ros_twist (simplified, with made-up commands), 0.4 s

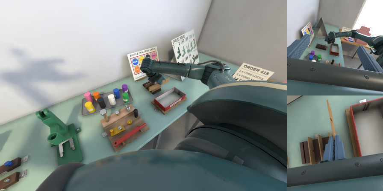R 471 -466 98, 3 -60 -80, -100 -2 -2, 2. L 500 149 480, -2 -100 -7, -100 2 7, 110. Base. Head -36 45. Camera 95 -48 517, 57 -42 -70, -59 -81 0

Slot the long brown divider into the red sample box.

right_twist: {linear: {x: -0.208, y: -0.015, z: -0.004}, angular: {x: 0.04, y: 0.00, z: -0.02}}
right_gripper: {position: 0.000}
left_twist: {linear: {x: 0.000, y: 0.000, z: 0.000}, angular: {x: 0.00, y: 0.00, z: 0.00}}
left_gripper: {position: 0.110}
cmd_vel: {linear: {x: 0.000, y: 0.000}, angular: {z: 0.000}}
head: {pan: 0.00, tilt: 0.00}
